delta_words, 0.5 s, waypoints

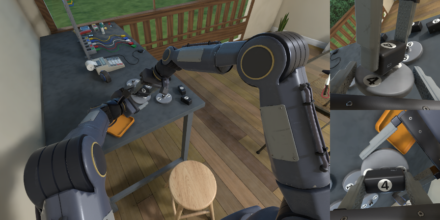R -115 447 548, -62 77 17, -76 -55 -34, 59. L -139 474 551, 44 32 84, 59 59 -54, 89. Camera 594, -3 72 69, 100 4 0

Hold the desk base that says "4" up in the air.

R up 1 tipaway 40 ccw 49 tipright 10 close 9 L away 1 tipnear 2 cw 2 tipleft 1 close 12
